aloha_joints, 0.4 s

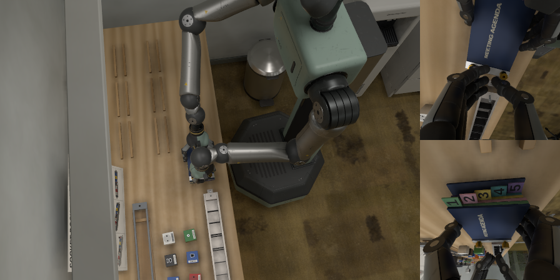R joints 65 11 -114 78 -30 -11 -24, 464 93 30, 8 44 -89, -99 12 -3, 99, tips 0 -59 145, 23 55 147, 0 57 147, -23 57 146. L joints 3 2 -12 99 14 -102 2, 472 186 83, -1 0 -100, -100 -6 1, 3, tips 0 11 145, 23 -9 147, 0 -9 146, -23 -10 147. Torso joints 905. Base. Camera 551 625 1758, -8 -32 -94, -97 26 -1
[0.056, 0.042, -0.213, 1.728, 0.237, -1.784, 0.035, 0.02, 0.000, 0.011, 0.145, 0.023, -0.009, 0.147, 0.000, -0.009, 0.146, -0.023, -0.010, 0.147, 1.128, 0.197, -1.986, 1.368, -0.531, -0.192, -0.413, 0.78, 0.000, -0.059, 0.145, 0.023, 0.055, 0.147, 0.000, 0.057, 0.147, -0.023, 0.057, 0.146, 0.905, 0.000, 0.000, 0.000]

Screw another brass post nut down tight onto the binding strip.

[0.074, 0.113, -0.344, 1.729, 0.579, -1.810, 0.689, 0.03, 0.000, 0.012, 0.145, 0.023, -0.009, 0.147, 0.000, -0.010, 0.147, -0.023, -0.010, 0.147, 1.124, 0.191, -1.989, 1.355, -0.532, -0.187, -0.416, 0.66, 0.000, -0.028, 0.144, 0.023, 0.040, 0.147, 0.000, 0.036, 0.148, -0.023, 0.037, 0.147, 0.905, 0.000, 0.000, 0.000]
